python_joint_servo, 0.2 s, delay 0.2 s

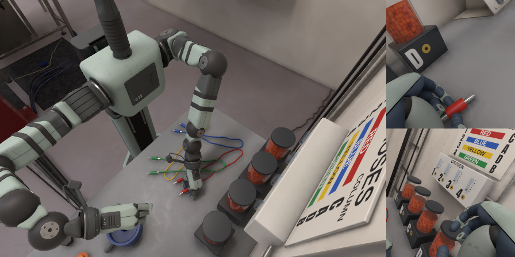R joints 136 78 67 96 52 -45 -78, 469 -303 285, -2 52 -85, 76 57 33, 14, tips 14 21 90, 15 58 91, 6 37 62, -9 34 56. L joints 112 -11 39 98 10 21 3, 460 -144 -2, -14 -39 -91, -94 33 0, 5, tips 15 -26 90, 15 -49 92, 6 -37 62, -8 -34 56. Torso joints 730. Base. Camera 675 -316 861, -38 40 -83, 75 66 -3
right.servo_j([2.366, 1.369, 1.165, 1.669, 0.910, -0.786, -1.366])
right.gripper.move(0.014)
right.move_thumb(0.014, 0.021, 0.090)
right.move_index(0.015, 0.058, 0.091)
right.move_middle(0.006, 0.037, 0.062)
right.move_ring(-0.009, 0.034, 0.056)
left.servo_j([1.957, -0.186, 0.680, 1.702, 0.173, 0.375, 0.061])
left.gripper.move(0.005)
left.move_thumb(0.015, -0.026, 0.090)
left.move_index(0.015, -0.049, 0.092)
left.move_middle(0.006, -0.037, 0.062)
left.move_ring(-0.008, -0.034, 0.056)
torso.move(0.730)
base.move(0.000, 0.000, 0.000)

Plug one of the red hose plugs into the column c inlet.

right.servo_j([2.366, 1.370, 1.166, 1.670, 0.911, -0.786, -1.366])
right.move_thumb(0.015, 0.021, 0.090)
right.move_index(0.014, 0.058, 0.091)
right.move_middle(0.006, 0.037, 0.063)
left.servo_j([1.985, -0.179, 0.693, 1.720, 0.184, 0.365, 0.072])
left.gripper.move(0.000)
left.move_thumb(0.016, -0.036, 0.086)
left.move_index(0.017, -0.040, 0.087)
left.move_middle(0.006, -0.037, 0.059)
left.move_ring(-0.008, -0.034, 0.052)
